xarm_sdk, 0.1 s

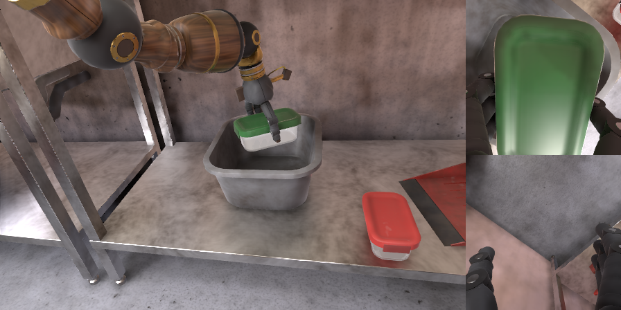R 579 -237 348, 0 0 -100, 0 100 0, 126, tips 0 -75 145, 23 74 147, 0 74 147, -23 74 147. L 607 530 216, 16 -6 -98, -29 -96 1, 85, tips 0 57 145, 23 -48 147, 0 -46 146, -23 -46 147. Camera 183 -57 572, 40 76 -51, 84 -53 -13
right.set_servo_cartesian([578.9, -236.8, 348.4, -180.0, 0.0, 180.0])
right.set_gripper_position(850)
right.move_thumb(0.0, -75.3, 145.1)
right.move_index(23.0, 73.6, 146.7)
right.move_middle(0.0, 73.6, 146.7)
right.move_ring(-23.0, 73.6, 146.7)
left.set_servo_cartesian([606.6, 529.7, 216.4, 179.6, -10.0, -16.7])
left.set_gripper_position(575)
left.move_thumb(0.0, 56.7, 145.1)
left.move_index(23.0, -48.2, 146.6)
left.move_middle(0.0, -46.3, 146.4)
left.move_ring(-23.0, -45.6, 146.6)

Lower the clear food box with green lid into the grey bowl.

right.set_servo_cartesian([578.8, -236.8, 348.6, -180.0, 0.0, 180.0])
left.set_servo_cartesian([610.0, 526.9, 217.0, 179.8, -10.1, -17.4])
left.set_gripper_position(476)
left.move_thumb(0.0, 47.4, 146.2)
left.move_index(23.0, -42.5, 146.7)
left.move_middle(0.0, -42.2, 146.4)
left.move_ring(-23.0, -40.9, 146.7)
